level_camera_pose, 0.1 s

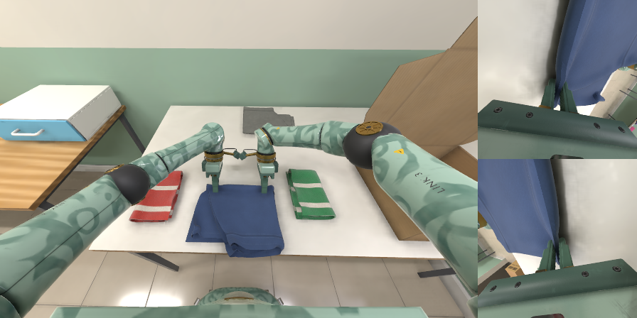R 98 545 322, 1 89 -46, 0 46 89, 9. L -90 546 327, -1 89 -46, -1 -46 -89, 11. Base. Head 0 49. Camera 566, 0 75 66, 100 0 0
R524636330501589454500546589009 L477636332499589454499454411011 B500500500 E500500

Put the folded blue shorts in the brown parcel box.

R525635331501590456500544590004 L477635331499589454499454411005
